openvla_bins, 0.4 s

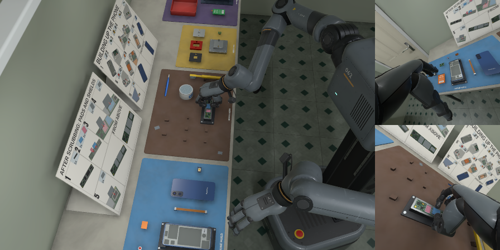R 85 -80 1561, -1 58 81, -96 -23 15, 4, tips 17 31 107, 25 58 109, 6 44 66, -13 41 59. L 180 253 1056, 0 58 82, 96 -23 16, 96, tips 17 13 122, 29 -106 123, 6 -107 125, -18 -107 121. Camera 2074, -1 -58 -82

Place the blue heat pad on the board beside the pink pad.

130 128 126 127 130 129 2 128 128 129 128 128 128 128 129 127 128 129 127 128 128 128 128 128 128 255 128 128 128 128 128 128 128 128 128 128 128 128
